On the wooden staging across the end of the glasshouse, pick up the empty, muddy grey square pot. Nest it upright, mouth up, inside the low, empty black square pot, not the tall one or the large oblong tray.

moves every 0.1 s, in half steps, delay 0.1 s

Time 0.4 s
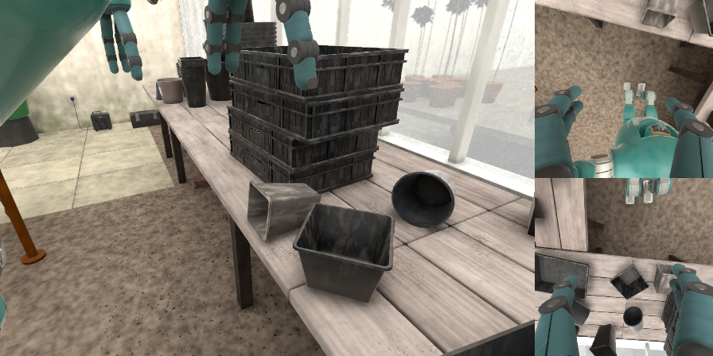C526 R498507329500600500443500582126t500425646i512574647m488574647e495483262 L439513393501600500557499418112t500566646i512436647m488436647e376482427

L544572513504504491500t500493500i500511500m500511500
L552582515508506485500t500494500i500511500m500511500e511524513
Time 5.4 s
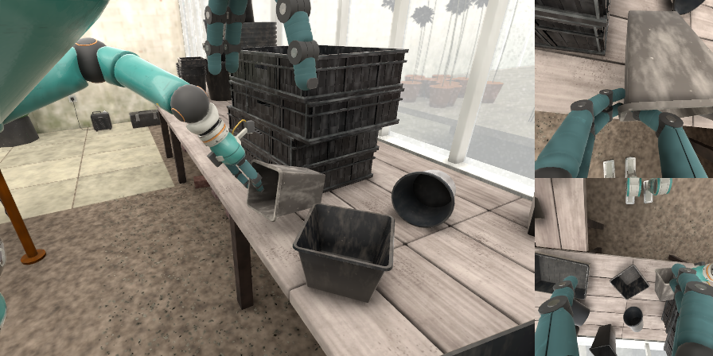C526 R498507329500600500443500582126t500425646i512574647m488574647e495483262 L494578402551585515551484416000t500509645i512495647m488495646e402512432

L513458462475472502500
L513458462475472502500e519482482
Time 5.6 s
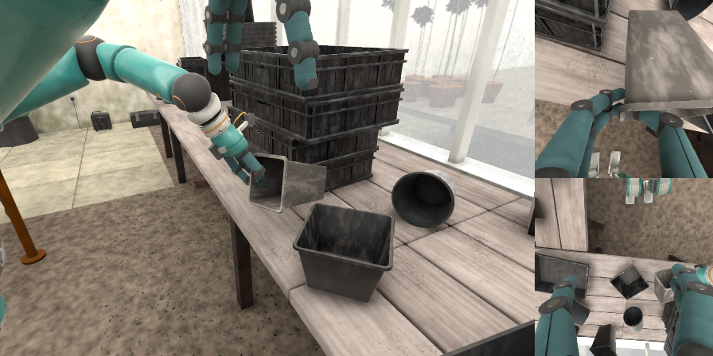C526 R498507329500600500443500582126t500425646i512574647m488574647e495483262 L495573398550586511559475423000t500509645i512495647m488495646e403511431

L516458459473474500500e519484482
L518458459473474500500e519486482
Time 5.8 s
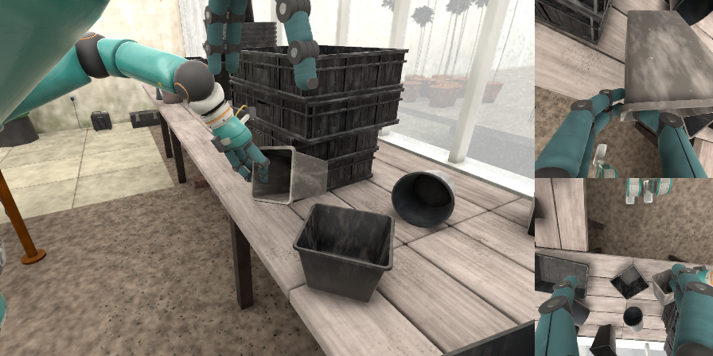C526 R498507329500600500443500582126t500425646i512574647m488574647e495483262 L497569394548588508567469433000t500509645i512495647m488495646e405509429

L521460458473474500500e521488480
L521462458475474500500
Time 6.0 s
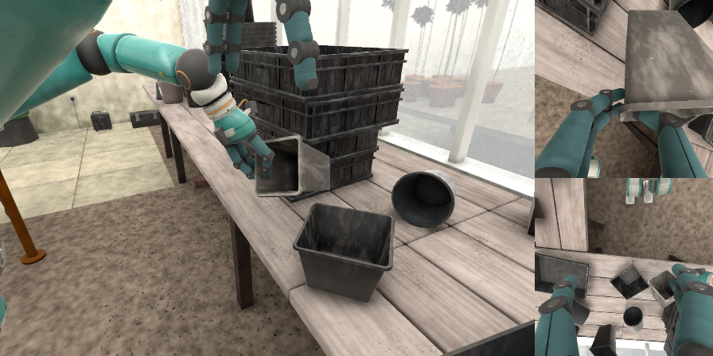C526 R498507329500600500443500582126t500425646i512574647m488574647e495483262 L498564389547588504573463443000t500509645i512495647m488495646e407507427

L523464456475474500500
L523466456473472500500
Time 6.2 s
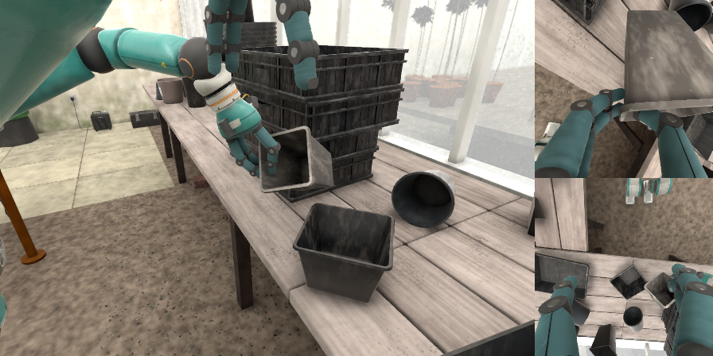C526 R498507329500600500443500582126t500425646i512574647m488574647e495483262 L501560384547588500579458455000t500509645i512495647m488495646e410506425

L525466457473472500500
L525466455473474500500
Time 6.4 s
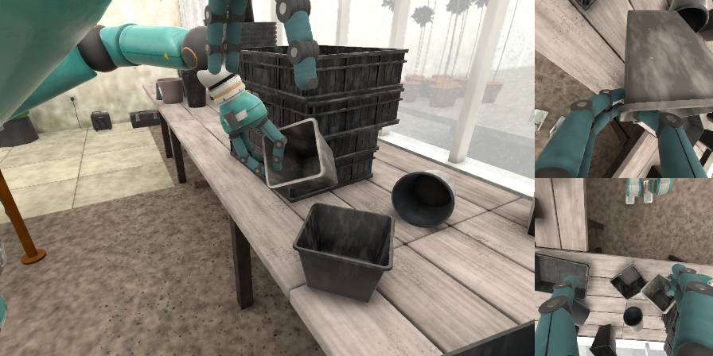C526 R498507329500600500443500582126t500425646i512574647m488574647e495483262 L503556379547588496583454467000t500509645i512495647m488495646e412505422

L527468457473474500500
L526470459475474500500
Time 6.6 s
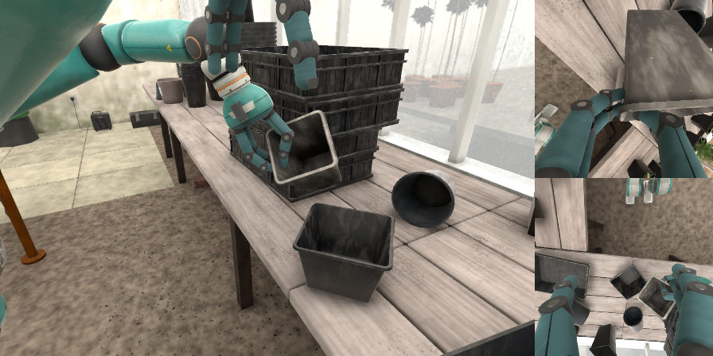C526 R498507329500600500443500582126t500425646i512574647m488574647e495483262 L506552374547588491586452481000t500509645i512495647m488495646e415505420

L526472459475474500500
L526474459473474500500
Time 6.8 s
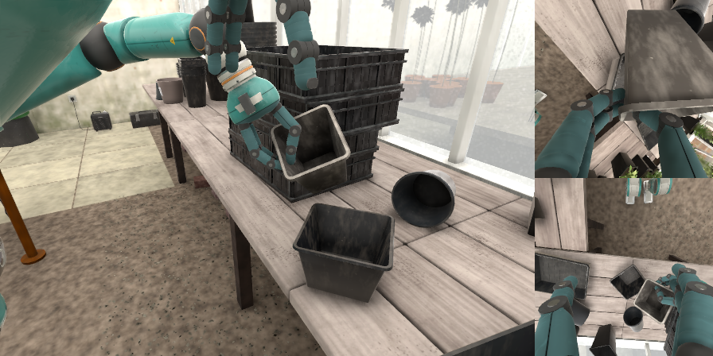C526 R498507329500600500443500582126t500425646i512574647m488574647e495483262 L508550371548587489587451491000t500509645i512495647m488495646e418504417

L528476461473474500500
L528476461473472500500
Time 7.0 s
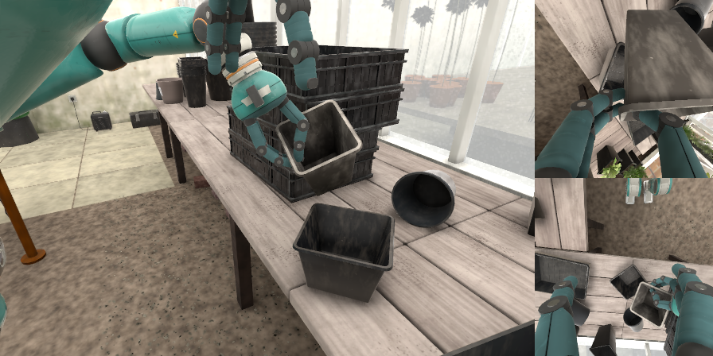C526 R498507329500600500443500582126t500425646i512574647m488574647e495483262 L512546365549586484587451508000t500509645i512495647m488495646e420504415

L527478463473472500500e518494476
L526482467473474500500e515496479
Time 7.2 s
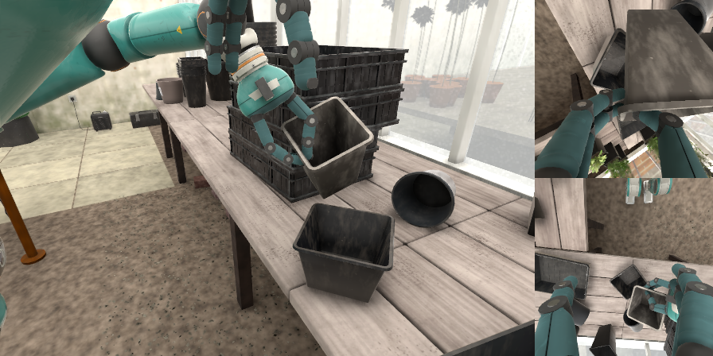C526 R498507329500600500443500582126t500425646i512574647m488574647e495483262 L515544361551584481586453521000t500509645i512495647m488495646e422504412

L526486469475474500500e513498481
L527486474475474500500e512500482
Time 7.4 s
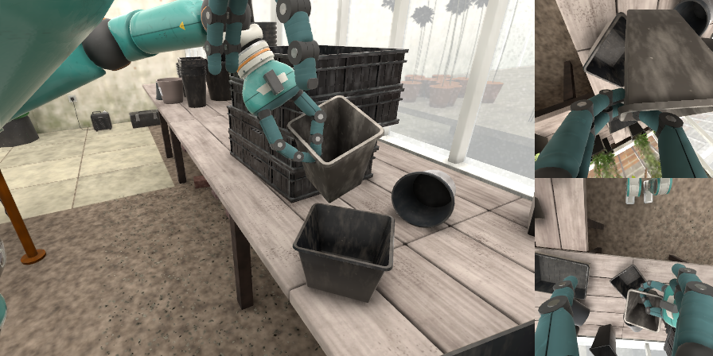C526 R498507329500600500443500582126t500425646i512574647m488574647e495483262 L517542358552582478584455531000t500509645i512495647m488495646e424504410

L525488473473474500500
L524490477473472500500
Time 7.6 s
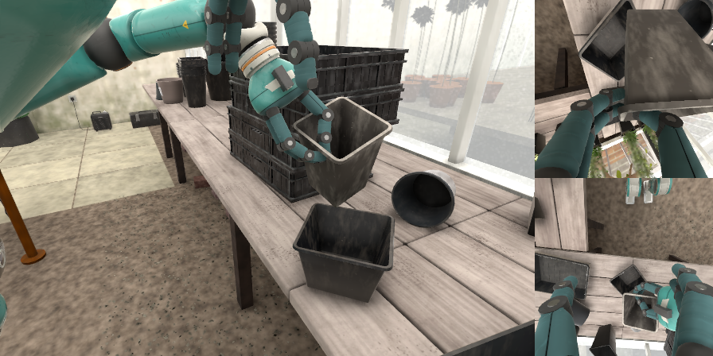C526 R498507329500600500443500582126t500425646i512574647m488574647e495483262 L520540355554580476580459544000t500509645i512495647m488495646e425504407

L523496481473472500500
L522496485473474500500
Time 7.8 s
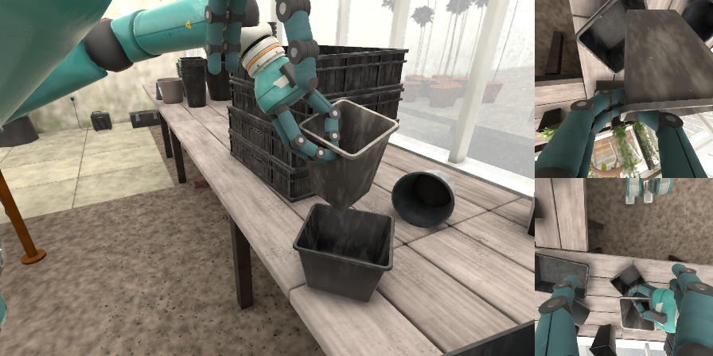C526 R498507329500600500443500582126t500425646i512574647m488574647e495483262 L524539351557577473574466558000t500509645i512495647m488495646e426504406

L520500486475474500500
L519502490475474500500
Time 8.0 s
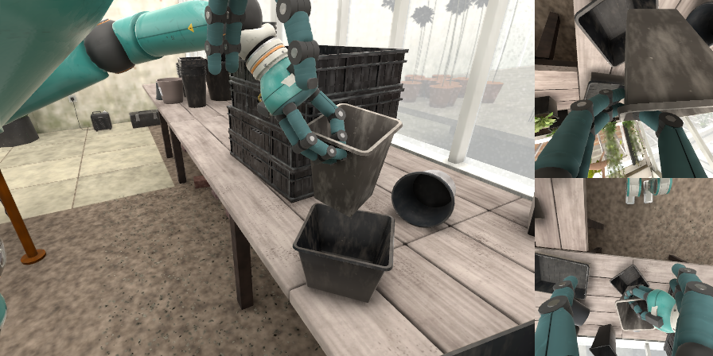C526 R498507329500600500443500582126t500425646i512574647m488574647e495483262 L526538349560574471567473569000t500509645i512495647m488495646e427505405

L516506494477476501500
L513508497480478499500
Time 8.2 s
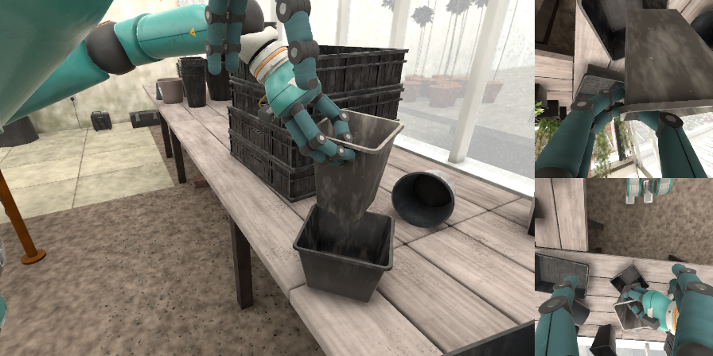C526 R498507329500600500443500582126t500425646i512574647m488574647e495483262 L528538348563572470560480577000t500509645i512495647m488495646e428505405

L509510498484484500500
L506516499490490500500
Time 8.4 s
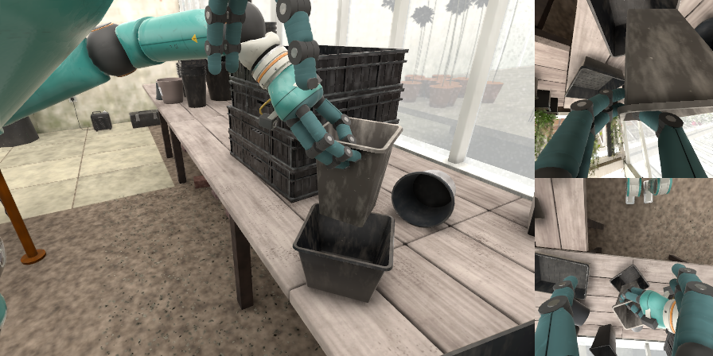C526 R498507329500600500443500582126t500425646i512574647m488574647e495483262 L530539348564570470555485582000t500509645i512495647m488495646e428506405

L504514501494494501500
hold
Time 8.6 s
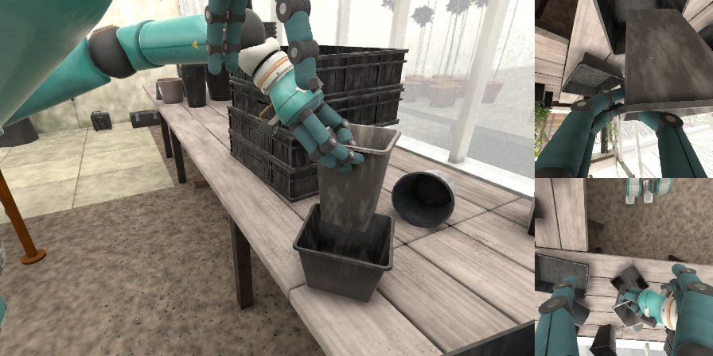C526 R498507329500600500443500582126t500425646i512574647m488574647e495483262 L531541348566568469550490586000t500509645i512495647m488495646e428507405

hold
L500502500
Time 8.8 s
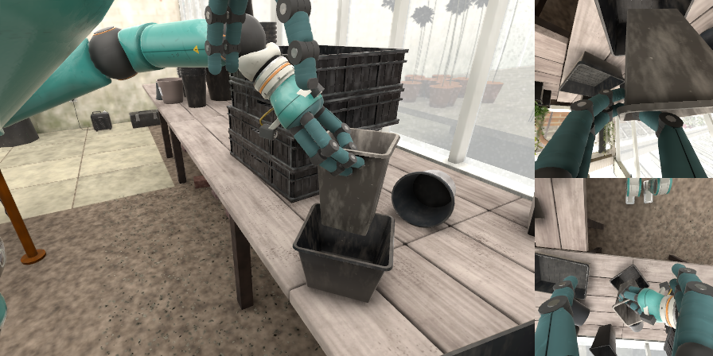C526 R498507329500600500443500582126t500425646i512574647m488574647e495483262 L531542348566568469549491587000t500509645i512495647m488495646e428508406

L498514500
L498530500
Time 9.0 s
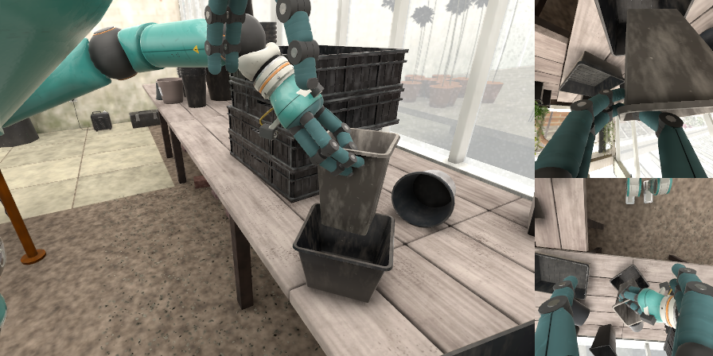C526 R498507329500600500443500582126t500425646i512574647m488574647e495483262 L531542348566568469549491587000t500509645i512495647m488495646e428508406

L498548500502502499500
L499560496
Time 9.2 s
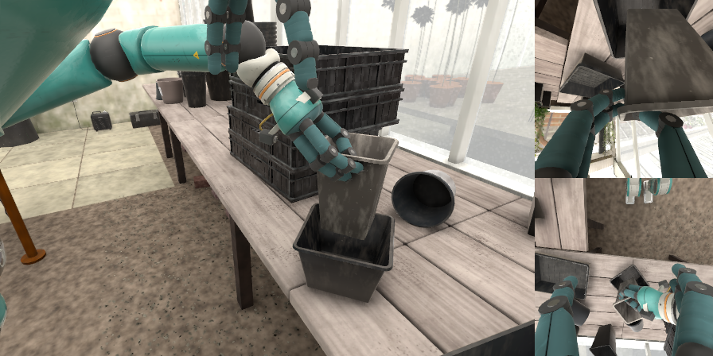C526 R498507329500600500443500582126t500425646i512574647m488574647e495483262 L531545348566568469549491587000t500509645i512495647m488495646e428509406

L499574498
L499578498e508528502
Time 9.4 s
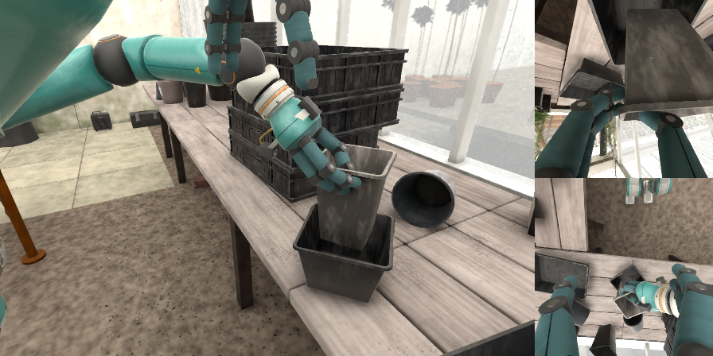C526 R498507329500600500443500582126t500425646i512574647m488574647e495483262 L530549347567568469550490586000t500509645i512495647m488495646e429512407

L498570500m500508497
L498556500
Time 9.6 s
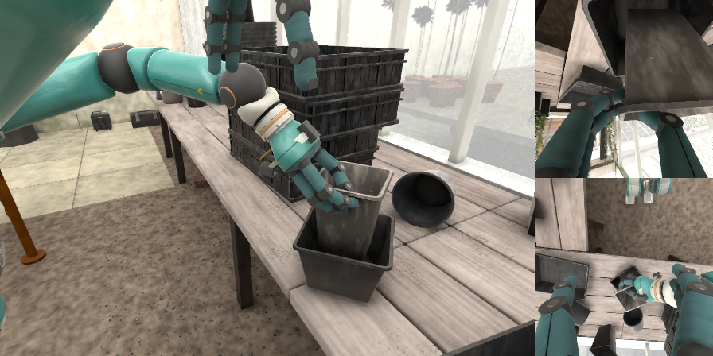C526 R498507329500600500443500582126t500425646i512574647m488574647e495483262 L530560347566568469550490586000t500509645i512495647m488495646e429515407

L498542500
L500530500502500500500
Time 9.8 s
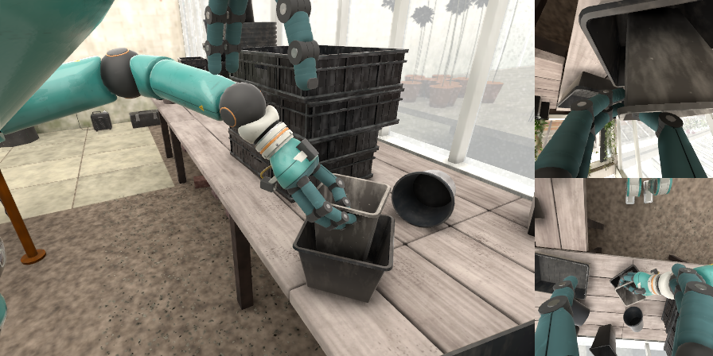C526 R498507329500600500443500582126t500425646i512574647m488574647e495483262 L530565347567568469550490586000t500509645i512495647m488495646e430518408

L500522500
L500518500
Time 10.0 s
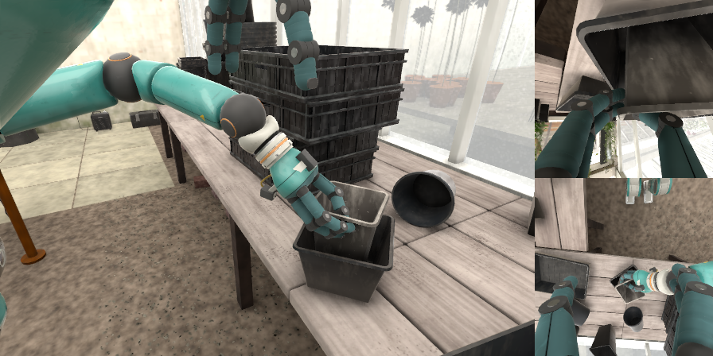C526 R498507329500600500443500582126t500425646i512574647m488574647e495483262 L530569347567568469550490586000t500509645i512495647m488495647e430519408

hold
L500502500
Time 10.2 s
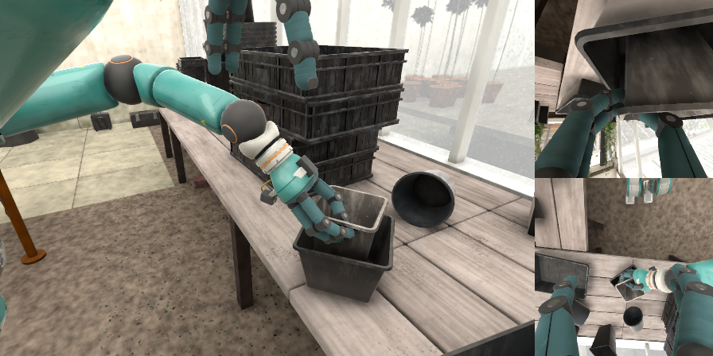C526 R498507329500600500443500582126t500425646i512574647m488574647e495483262 L530572347566568469550490586000t500509645i512495647m488495647e430520408

hold
hold
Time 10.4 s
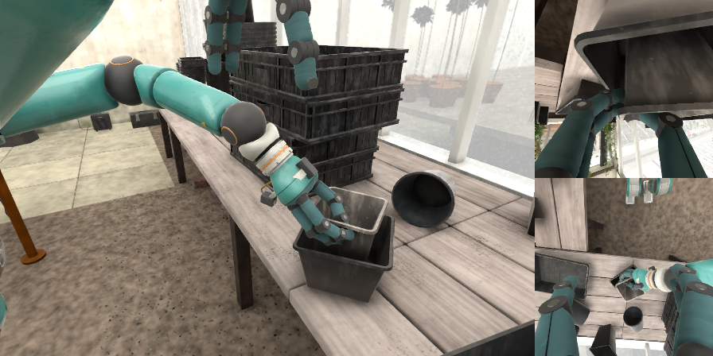C526 R498507329500600500443500582126t500425646i512574647m488574647e495483262 L530572347566568469550490586000t500509645i512495647m488495647e430521408

Lt500493497i500505498m500504498
Lt500501500i500501500m500501500
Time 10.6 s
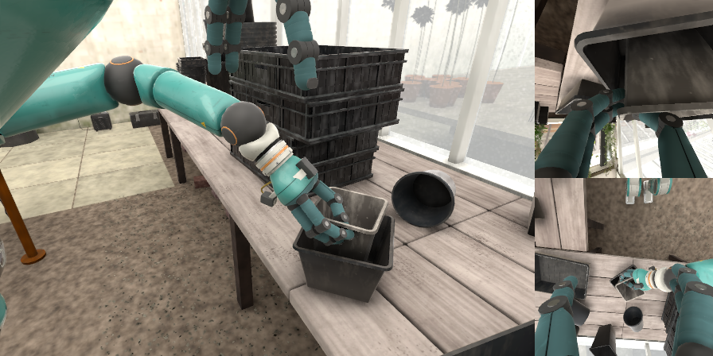C526 R498507329500600500443500582126t500425646i512574647m488574647e495483262 L530572347566568469550490586000t500509645i512495647m488495647e430521408

Lt500502500i500499500m500498500
Lt500503500i500497500m500497500
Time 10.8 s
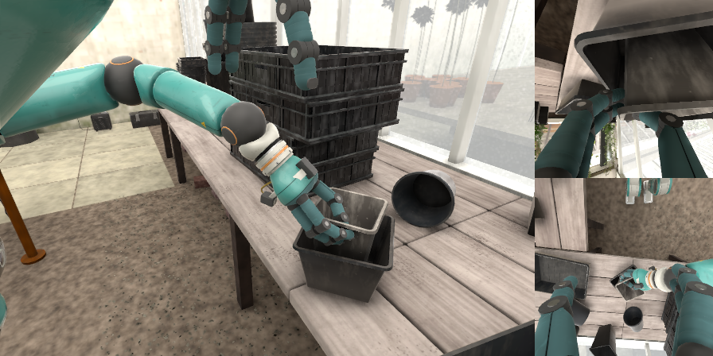C526 R498507329500600500443500582126t500425646i512574647m488574647e495483262 L530572347566568469550490586000t500510645i512494647m488495647e430521408

Lt500503500i500496500m500496500
Lt500507500i500490500m500490500
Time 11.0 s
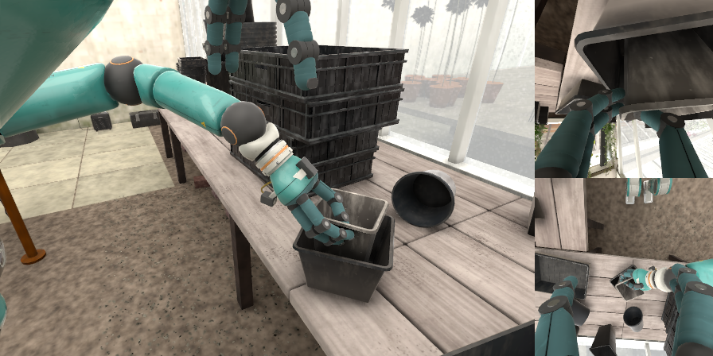C526 R498507329500600500443500582126t500425646i512574647m488574647e495483262 L530572347566568469550490586001t500512645i512493647m488494647e430521408

Lt500515500i500483500m500483500
Lt500518500i500479500m500479500
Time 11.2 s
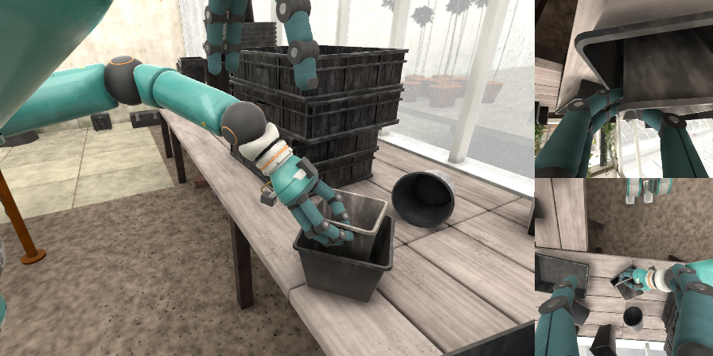C526 R498507329500600500443500582126t500425646i512574647m488574647e495483262 L530572347566568469550490586007t500514646i512490647m488490647e430521408

Lt500513500
Lt500507500
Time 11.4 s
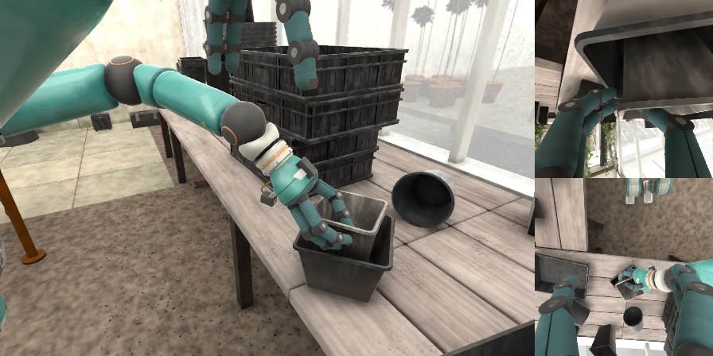C526 R498507329500600500443500582126t500425646i512574647m488574647e495483262 L530572347566568469550490586028t500525646i512479647m488479647e430521408

hold
hold
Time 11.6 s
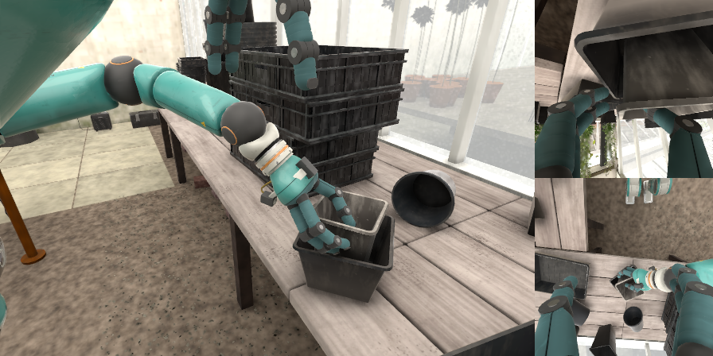C526 R498507329500600500443500582126t500425646i512574647m488574647e495483262 L530572347566568469550490586043t500531646i512471647m488471647e430521408

L498494501
L493484502
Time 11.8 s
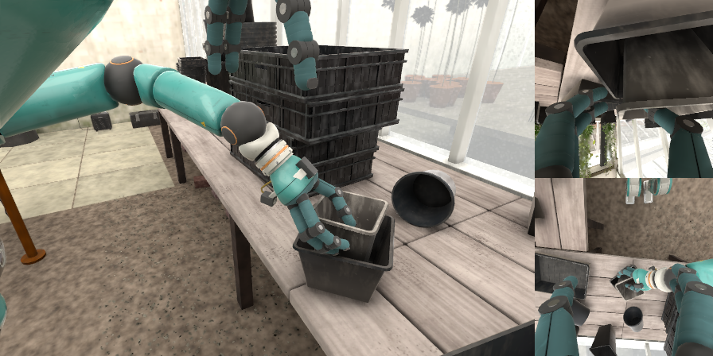C526 R498507329500600500443500582126t500425646i512574647m488574647e495483262 L530572347566568469550490586045t500531646i512469647m488470647e430521408

L486472507
L477462509
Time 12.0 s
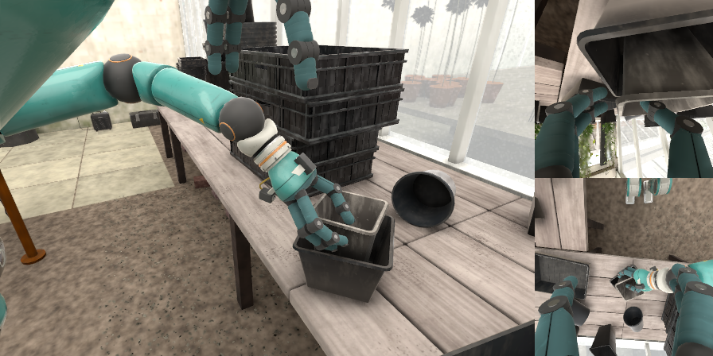C526 R498507329500600500443500582126t500425646i512574647m488574647e495483262 L529570348566568470550490586045t500531646i512469647m488470647e430520408

L470448515
L458434519e464454530
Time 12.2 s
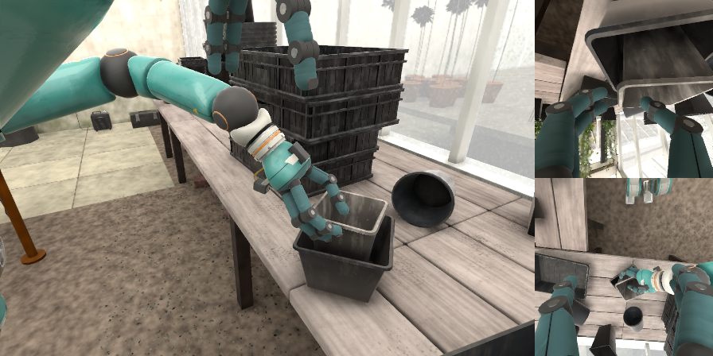C526 R498507329500600500443500582126t500425646i512574647m488574647e495483262 L526565349566568469550490586045t500531646i512469647m488470647e428517410

L454428522e458448531
L454432522
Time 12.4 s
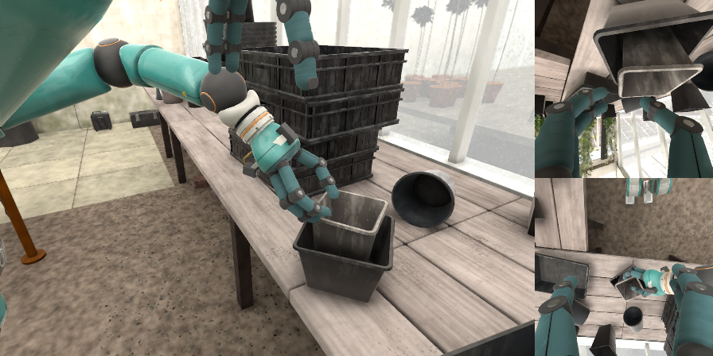C526 R498507329500600500443500582126t500425646i512574647m488574647e495483262 L521557351567568470550489586045t500531646i512469647m488470647e424513414

L461446517
L472460514
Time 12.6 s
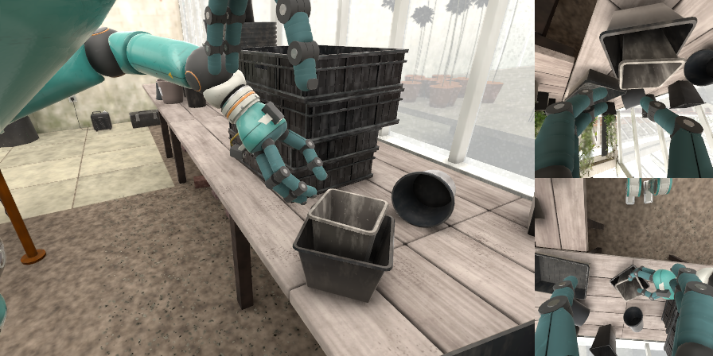C526 R498507329500600500443500582126t500425646i512574647m488574647e495484262 L517550353567568470550489586045t500531646i512469647m488470647e419508417

L484478508
L493490502
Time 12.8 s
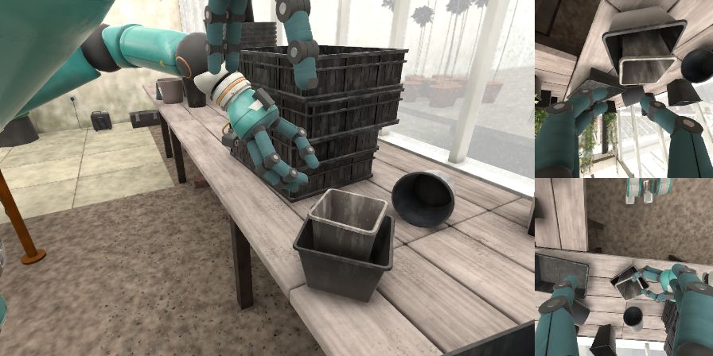C526 R498507329500600500443500582126t500425646i512574647m488574647e495483262 L514547355567568470550489586045t500531646i512469647m488470647e416505419

hold
hold
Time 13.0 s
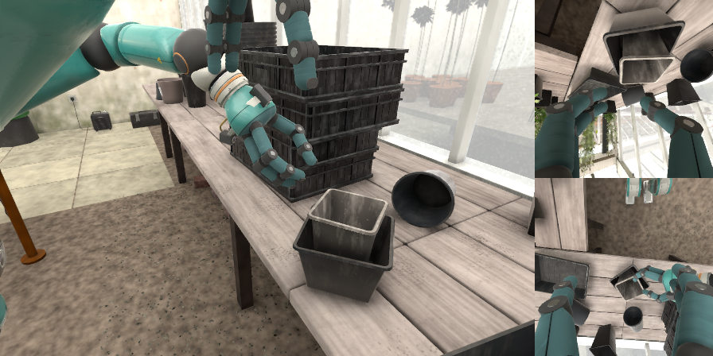C526 R498507329500600500443500582126t500425646i512574647m488574647e495483262 L513546355566568469550490586045t500531646i512469647m488470647e415505419

hold
hold
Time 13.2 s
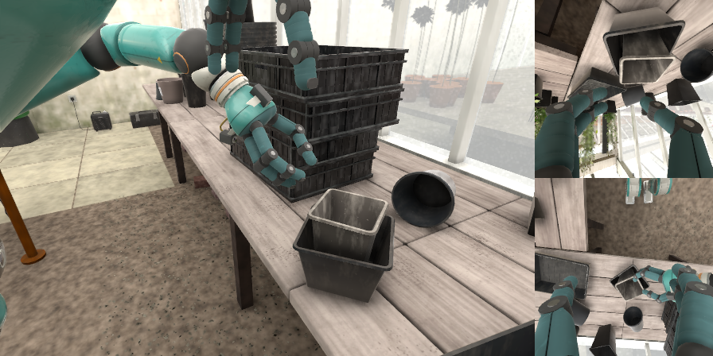C526 R498507329500600500443500582126t500425646i512574647m488574647e495483262 L513546355566568469550490586045t500531646i512469647m488470647e415505419

hold
hold
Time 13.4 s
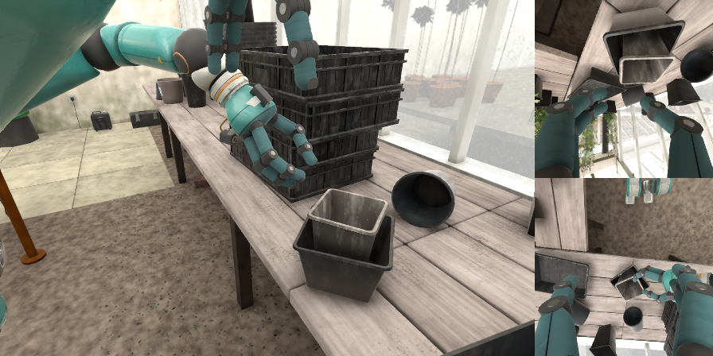C526 R498507329500600500443500582126t500425646i512574647m488574647e495483262 L513546355566568469550490586045t500531646i512469647m488470647e416505419

hold
hold
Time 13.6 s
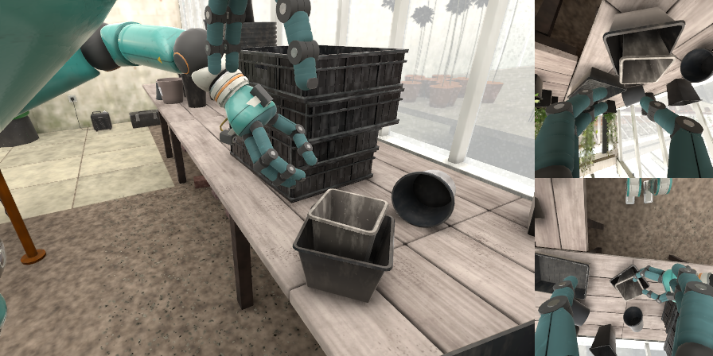C526 R498507329500600500443500582126t500425646i512574647m488574647e495483262 L513546355566568469550490586045t500531646i512469647m488470647e416505419

hold
hold
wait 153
done
